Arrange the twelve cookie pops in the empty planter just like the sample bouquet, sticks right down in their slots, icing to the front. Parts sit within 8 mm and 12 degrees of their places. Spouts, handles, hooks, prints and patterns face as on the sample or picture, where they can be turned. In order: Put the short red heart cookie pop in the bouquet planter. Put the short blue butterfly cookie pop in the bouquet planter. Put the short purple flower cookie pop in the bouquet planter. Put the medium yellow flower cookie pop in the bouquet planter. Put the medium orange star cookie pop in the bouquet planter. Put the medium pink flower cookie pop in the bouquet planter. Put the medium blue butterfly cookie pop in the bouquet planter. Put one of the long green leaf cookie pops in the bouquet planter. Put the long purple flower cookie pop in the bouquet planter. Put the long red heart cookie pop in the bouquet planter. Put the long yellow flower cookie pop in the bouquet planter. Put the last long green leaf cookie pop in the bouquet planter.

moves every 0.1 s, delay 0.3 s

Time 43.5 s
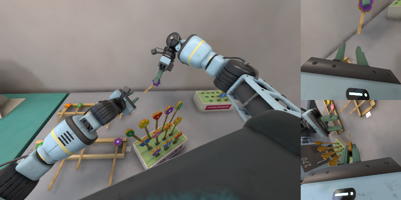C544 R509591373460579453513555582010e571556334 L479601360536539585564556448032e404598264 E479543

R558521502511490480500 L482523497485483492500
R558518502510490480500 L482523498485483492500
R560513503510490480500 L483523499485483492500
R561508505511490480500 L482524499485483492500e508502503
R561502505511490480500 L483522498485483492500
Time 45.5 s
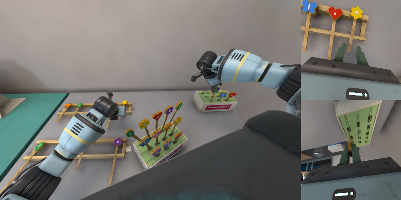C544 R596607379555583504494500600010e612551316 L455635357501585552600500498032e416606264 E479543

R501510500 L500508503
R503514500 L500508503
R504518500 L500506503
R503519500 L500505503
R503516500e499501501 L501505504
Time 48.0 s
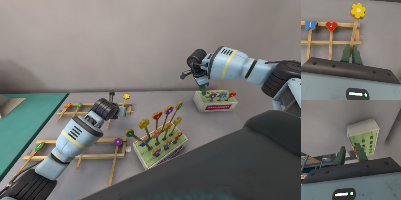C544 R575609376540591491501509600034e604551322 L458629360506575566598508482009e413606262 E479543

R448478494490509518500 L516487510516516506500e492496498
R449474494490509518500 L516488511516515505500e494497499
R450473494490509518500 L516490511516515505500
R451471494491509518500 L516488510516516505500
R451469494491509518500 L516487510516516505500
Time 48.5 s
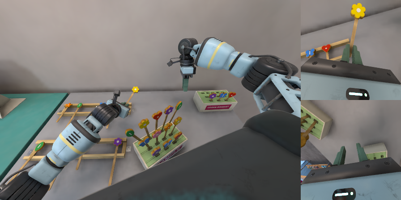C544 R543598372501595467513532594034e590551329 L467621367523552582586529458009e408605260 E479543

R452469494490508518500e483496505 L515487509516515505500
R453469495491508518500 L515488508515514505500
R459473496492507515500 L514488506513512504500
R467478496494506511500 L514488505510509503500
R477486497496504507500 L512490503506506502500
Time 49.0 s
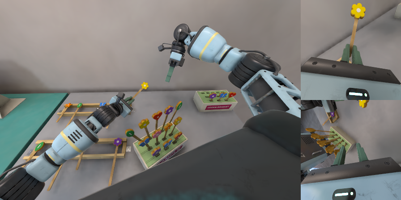C544 R519583369468583455513551585034e582550332 L475615371541532585570549448009e406602261 E479543

R486493497 L509492501503503501500
R493498498 L505495500
hold
hold
hold
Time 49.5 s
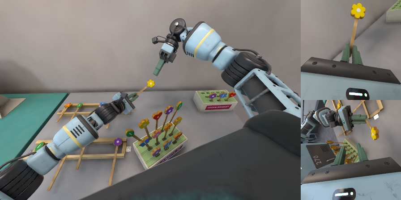C544 R505575367453574452512559580034e575549333 L481609373551522583561559447009e406598265 E479543

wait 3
R501500501
hold
R500500500
hold
hold
R500502503 L500498498
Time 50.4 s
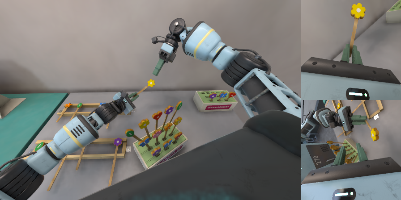C544 R505575367453574452512559580034e575549333 L481609373550522583561559447009e406598265 E479543

R500505506 L500496494
R500509510 L500493489
R500512513 L500490486
R498514513 L499490485
R496516510 L499491486
R492519502 L499494490
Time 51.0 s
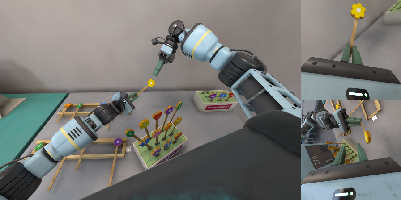C544 R505578371453574452512560580034e572550334 L481606369550522583561559447009e404599263 E479543

R489521494 L500496495
R489520491
R491515492501500500475
R495508494
R498503498
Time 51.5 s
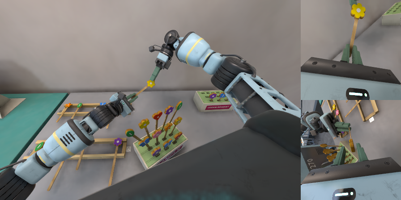C544 R500588371453574452511559580034e569555334 L480603364550522583561559447009e401599261 E479543

hold
R500500500 L501500500500500500512
hold
hold
hold
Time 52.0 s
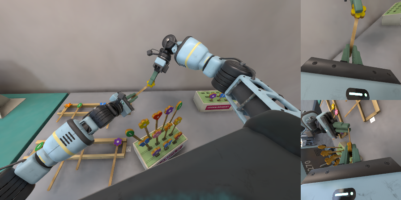C544 R499591370453574452511559580009e570556334 L480603364550522583561559447014e401599261 E479543

L499500499500500500511
R502498502 L498500497
R506495504 L495500494
R516495507501500499500 L487501491
R527498509502499498500 L479502488498498500500
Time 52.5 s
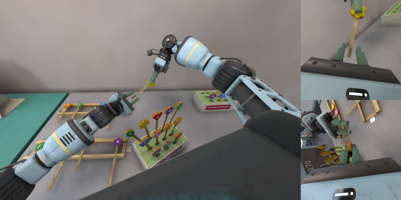C544 R499590370453574452512559580009e570556334 L480603364550522583561559447032e401600261 E479543

R538503509504497496500 L469504487495495498500
R547508510506496494500 L459507490492491496500
R552512510507495493500 L453510493490489496500
R554512510508495492500 L451510495489489496500
R554511509508495492500 L450511497489489495500e479489484
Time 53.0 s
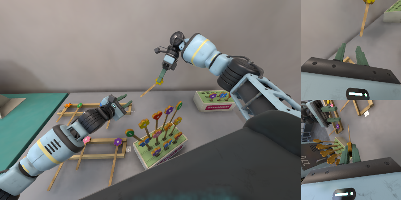C544 R516591375459580455512553584009e577554333 L466605358545527585567553448032e392600252 E479543

R554510509507495492500 L450510497489489495500
R554509510507495492500 L450511497489489496500
R554507510508495492500 L450512498489488496500
R554503510508495493500 L450511498489488496500
R554501510508495493500 L450510497490489495500
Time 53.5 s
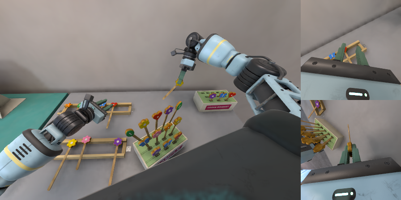C544 R545597380475590464510539591009e589553329 L439611356530542586581537454032e382595243 E479543

R554499510508496492500 L450511496490489495500
R554496510508496492500 L450512496489488496500
R554493511507495492500e514489492 L451511496489488496500
R554492510507495492500 L451511495489489496500
R553491509508495492500 L451512495489489496500
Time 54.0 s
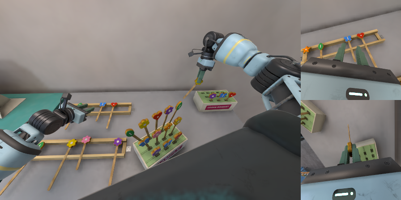C544 R572597385489596476507525597009e598551325 L415617354517555582591523466032e376591238 E479543

R553491508508495492500 L451511495489489495500
R555494507508495492500 L451512494489488495500e496488501
R555497506508496492500 L451513493489488496500
R554500504507496493500 L453513494490489496500
R553505503506496493500 L456516494490490496500
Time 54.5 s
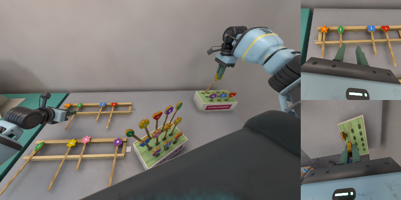C544 R602592390504599489500511599009e606547320 L388623352506571571598509483032e372586236 E479543

R546506501505497495500 L463514497492491497500
R537507499 L471513499494494498500
R526507499 L483513502497497499500
R515506500 L492509504
R506503500 L498505503
